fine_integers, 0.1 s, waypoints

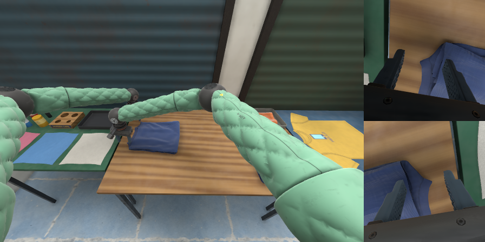R 682 372 866, 0 12 -99, 6 99 12, 56. L 897 361 868, 1 12 -99, -6 -99 -12, 56. Base. Head 0 41. Camera 151 7 1515, 74 0 -67, 0 -100 0
68245,37210,86645,-902,-31313,-1813,5573,89720,36077,86832,-30158,926,-63,5648,0,0,0,17,7192

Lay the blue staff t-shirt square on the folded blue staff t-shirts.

68298,35268,84356,-913,-31299,1023,5573,89320,34236,84470,-32062,1007,111,5648,1,5,7,17,7179
